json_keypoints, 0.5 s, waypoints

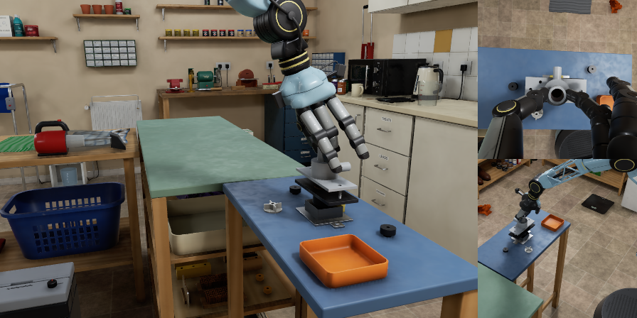R 814 180 1016, 35 -10 -93, -21 -98 2, 25, tips 0 -26 175, 30 98 175, 0 23 177, -30 99 175. Camera 283 -452 1204, 44 86 -25, 89 -46 -2
{"arm": {"points": [771.8, 191.7, 1127.1, 819.2, 201.5, 1015.1, 809.6, 157.6, 1016.2], "thumb": [0.0, -25.7, 175.0], "index": [30.3, 98.3, 174.7], "middle": [0.0, 22.5, 177.0], "ring": [-30.3, 98.8, 174.7]}}

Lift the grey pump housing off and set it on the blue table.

{"arm": {"points": [758.9, 238.4, 1154.6, 804.7, 240.9, 1042.6, 798.2, 211.3, 1043.4], "thumb": [0.0, 0.4, 164.4], "index": [30.3, 94.3, 176.7], "middle": [0.0, -16.1, 157.5], "ring": [-30.3, 94.2, 176.8]}}
